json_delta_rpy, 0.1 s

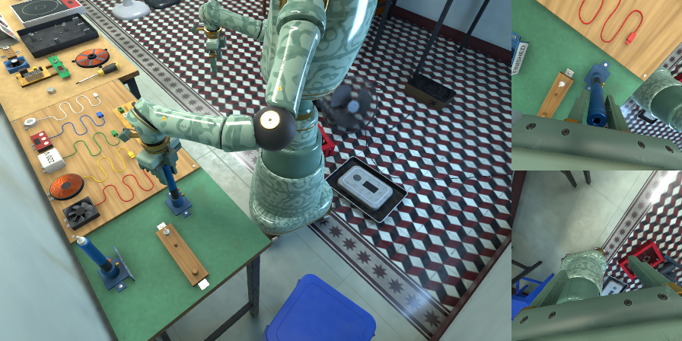R 355 -208 873, 0 0 -100, 0 -100 0, 110. L 374 475 948, 0 0 -100, -41 -91 0, 32. Base. Camera 88 982 1625, 5 -62 -78, -100 -8 0

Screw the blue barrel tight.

{"left": {"position": {"x": -0.3, "y": 0.0, "z": -0.3}, "rotation": {"roll": 0.0, "pitch": 0.0, "yaw": 12.1}}}
